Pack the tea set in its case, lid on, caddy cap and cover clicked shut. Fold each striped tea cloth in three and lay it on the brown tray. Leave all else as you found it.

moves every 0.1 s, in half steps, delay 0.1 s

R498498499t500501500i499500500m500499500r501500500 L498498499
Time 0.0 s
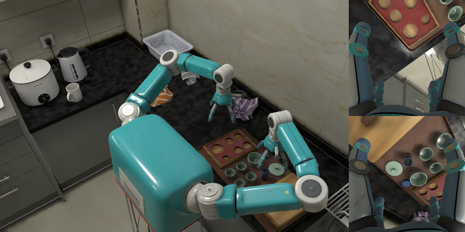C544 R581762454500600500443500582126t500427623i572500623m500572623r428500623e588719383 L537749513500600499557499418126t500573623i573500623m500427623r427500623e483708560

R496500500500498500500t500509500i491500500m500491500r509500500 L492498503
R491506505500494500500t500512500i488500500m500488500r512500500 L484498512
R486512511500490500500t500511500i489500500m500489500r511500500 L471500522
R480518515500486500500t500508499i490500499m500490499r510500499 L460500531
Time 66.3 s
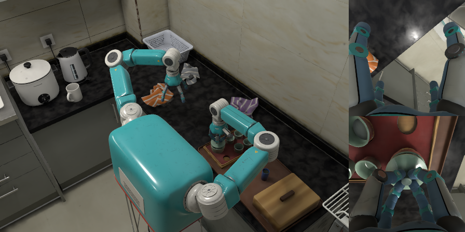C544 R534792510500600500404500528011t500488622i511500623m500512623r488500623e569736447 L483753558500600500557500418126t500573623i573500623m500427623r427500623e415714579

R498504499
R500504500
R498504499
R498504499
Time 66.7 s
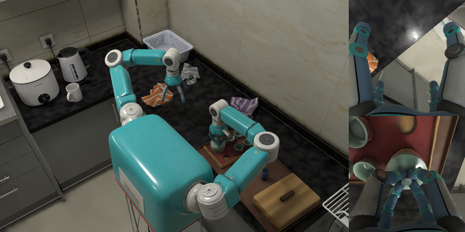C544 R533793510500600500404500528011t500488622i511500623m500512623r488500623e569736448 L483753558500600500557500418126t500573623i573500623m500427623r427500623e415714579

R498504499i484499491r516499491
R498502499i484499491r516499491
R498500499i484499491r516499491
Ri484499491r516499491
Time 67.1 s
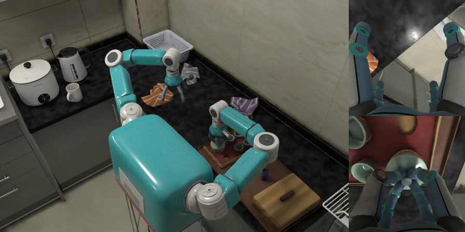C544 R533794510500600500404500528011t500488622i511500623m500512623r488500623e569737448 L483753558500600500557500418126t500573623i573500623m500427623r427500623e415714579

R499498497i484499491r516499491
Ri484499491r516499491
Ri484499491r516499491
Rt500507496i487499493m500488493r512499493
Rt500502499i496500498m500496498r504500498
Rt500499500i501500500m500501500r499500500
Rt500498500i502500500m500502500r498500500
Rt500497500i503500500m500503500r497500500
Rt500496500i504500500m500504500r496500500
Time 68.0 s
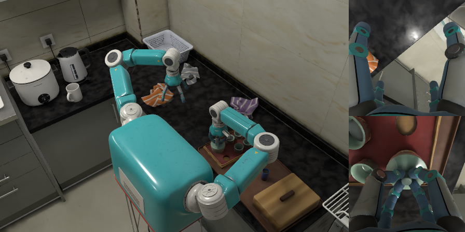C544 R533794510500600500404500528015t500486623i514500624m500514623r485500623e570737448 L483753558500600500557500418126t500573623i573500623m500427623r427500623e415714579

Rt500495500i506500500m500506500r495500500
hold
Rm500503500
hold
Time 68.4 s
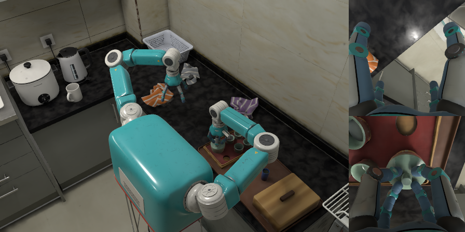C544 R533794510500600500404500528026t500481623i519500624m500519623r481500623e570737448 L483753558500600500557500418126t500573623i573500623m500427623r427500623e415714579

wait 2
R500486500t500493500i507500499m500507500r493500500
R500474500
R503462499i506500500
R510458498t500497500i504500500m500504500r496500500
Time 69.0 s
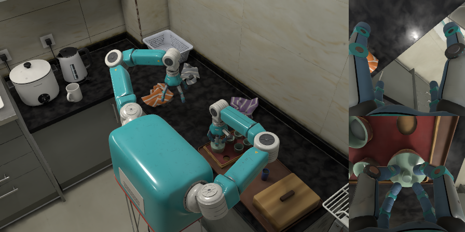C544 R533792510500600500404500528035t500476623i523500623m500524623r476500623e570736447 L483753558500600500557500418126t500573623i573500623m500427623r427500623e415714579

R532468492t500493500i508500500m500508500r492500500
R555482485
R570492480
R574498480
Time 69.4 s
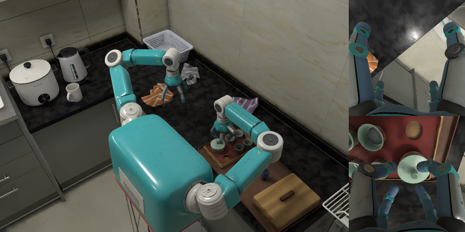C544 R540786508500600500404500528049t500469623i531500623m500531623r469500623e573733444 L483753558500600500557500418126t500573623i573500623m500427623r427500623e415714579

R576502481e528498462
R578502482
R579502480
R577504479
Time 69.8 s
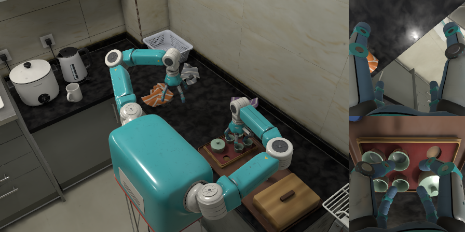C544 R557786504500600500404499528053t500467623i533500623m500533623r467500623e579733435 L483753558500600500557500418126t500573623i573500623m500427623r427500623e415714579

R577502479
R576502481
R576502481
R572504481
